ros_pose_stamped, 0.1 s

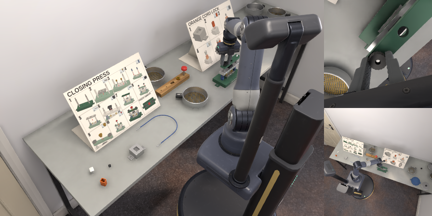R 370 -304 140, 1 -1 -100, -52 -85 0, 27. Base. Camera -281 839 1060, 50 -50 -71, -71 -71 0
pose: {position: {x: 0.3702, y: -0.3038, z: 0.1403}, orientation: {x: 0.963, y: -0.270, z: 0.003, w: 0.002}}
gripper: {position: 0.0269}
base: {forward: 0.0000, left: 0.0000, turn_left: 0.000}

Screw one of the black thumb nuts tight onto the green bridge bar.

pose: {position: {x: 0.3699, y: -0.3037, z: 0.1400}, orientation: {x: 0.962, y: -0.275, z: 0.002, w: 0.002}}
gripper: {position: 0.0188}
base: {forward: -0.0001, left: 0.0001, turn_left: 0.000}
